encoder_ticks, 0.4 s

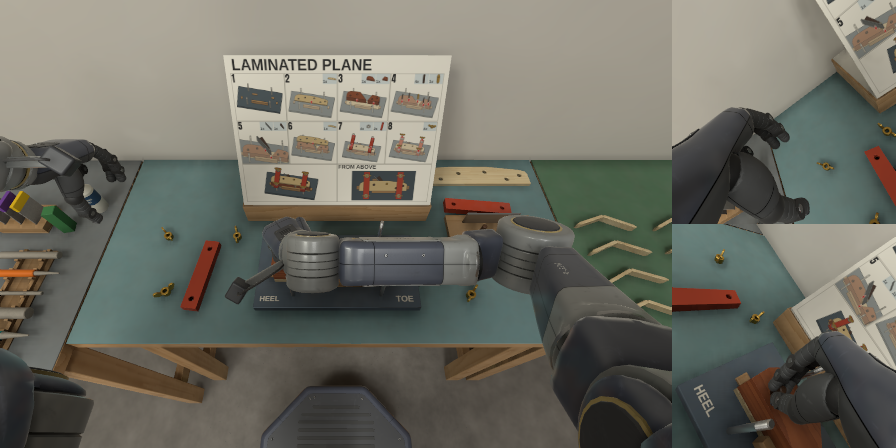R joints 9 53 -94 102 16 -78 65, 389 99 93, 6 -1 -100, 87 50 5, 0, tips 15 39 125, 24 52 126, 6 56 126, -10 42 58, -21 41 52. L joints 89 66 -70 113 64 -81 14, 431 378 242, 0 0 -100, -100 0 0, 67, tips 15 -6 125, 24 -88 125, 7 -88 126, -10 -41 66, -22 -39 60. Torso joints 680. Base. Head 0 57. Camera 103 2 667, 54 0 -84, 0 -100 0
2151,2650,983,3210,2236,1161,2784,0,15,39,125,24,52,126,6,56,126,-10,42,58,-21,41,52,3066,2794,1252,3338,2773,1129,2208,67,15,-6,125,24,-88,125,7,-88,126,-10,-41,66,-22,-39,60,680,0,0,2048,2049,2699

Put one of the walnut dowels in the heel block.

2153,2648,980,3208,2232,1165,2784,0,13,44,123,23,50,125,6,52,124,-10,42,59,-21,41,53,3065,2794,1252,3338,2773,1129,2208,67,15,-5,125,24,-88,125,6,-88,126,-10,-41,66,-21,-39,59,680,0,0,2048,2049,2699
